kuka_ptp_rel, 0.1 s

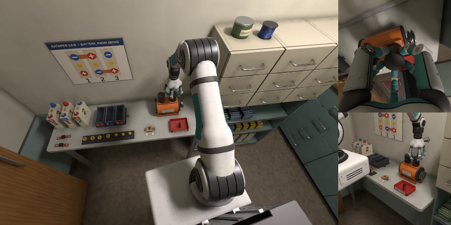R joints 6 50 84 0 45 165, 672 -62 997, 0 0 -100, -99 -16 0, 50, tips 0 -34 146, 31 -11 146, 19 26 146, -19 26 147, -32 -11 146. Torso joints 842. Camera 12 166 1777, 54 -16 -82, -29 -96 0

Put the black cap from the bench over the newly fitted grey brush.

PTP_REL {A1 0.03, A2 0.16, A3 -0.28, A4 0.02, A5 0.15, A6 -9.32}
GRIP(52.2)
SET_thumb({thumb_x 0.0, thumb_y -1.2, thumb_z 0.0})
SET_index({index_x 1.7, index_y -1.4, index_z 0.1})
SET_ring({ring_x -1.1, ring_y 0.2, ring_z 0.0})
SET_little({little_x -1.1, little_y -0.1, little_z -0.1})
